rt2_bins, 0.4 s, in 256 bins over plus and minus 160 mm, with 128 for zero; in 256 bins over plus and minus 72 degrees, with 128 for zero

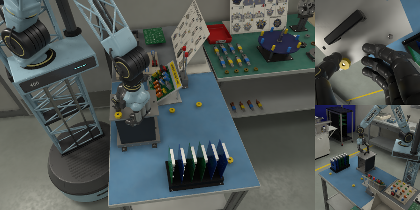R 530 225 228, -11 -6 -99, 88 46 -13, 45, tips 0 -72 176, 30 -2 169, 0 -4 168, -30 -2 169. Base. Camera 1076 28 928, -58 33 -75, 53 85 -4

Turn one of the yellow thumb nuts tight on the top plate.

0 112 126 128 128 128 128 210 128 130 126 128 128 128 128 128 128 128 128 128 128 128 128
